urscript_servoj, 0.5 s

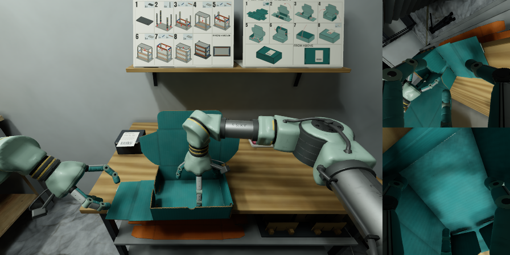R joints 94 15 -96 90 -118 103 102, 505 -22 50, 0 0 -100, -52 86 0, 142, tips 0 -80 147, 69 40 147, -69 40 147. L joints 46 67 -35 114 -97 92 101, 424 250 103, 8 -68 -73, 5 73 -68, 75, tips 0 46 146, 40 -23 147, -38 -22 146. Torso joints 282. Base. Head 0 31. Camera 116 2 521, 86 0 -52, 0 -100 0
servoj([1.6434, 0.2635, -1.6739, 1.5750, -2.0618, 1.7952, 1.7741]) # right
rq_move(0) # right
set_thumb([0.000, -0.080, 0.147]) # right
set_index([0.069, 0.040, 0.147]) # right
set_middle([-0.069, 0.040, 0.147]) # right
servoj([0.8019, 1.1684, -0.6036, 1.9880, -1.6932, 1.6089, 1.7567]) # left
rq_move(121) # left
set_thumb([0.000, 0.046, 0.146]) # left
set_index([0.040, -0.023, 0.147]) # left
set_middle([-0.038, -0.022, 0.146]) # left
set_torso([0.282])
set_base([0.000, 0.000, 0.0000])
set_head([-0.0016, 0.5402])

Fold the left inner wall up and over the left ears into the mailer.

servoj([1.5695, 0.2565, -1.6975, 1.5544, -2.1064, 1.7351, 1.7961]) # right
set_middle([-0.068, 0.040, 0.146]) # right
servoj([0.6828, 1.2342, -0.5825, 1.9774, -1.6378, 1.5293, 1.6772]) # left
rq_move(111) # left
set_thumb([0.000, 0.047, 0.147]) # left
set_index([0.042, -0.024, 0.147]) # left
set_middle([-0.042, -0.024, 0.146]) # left
set_base([0.000, 0.000, -0.0002])
set_head([0.0010, 0.5430])
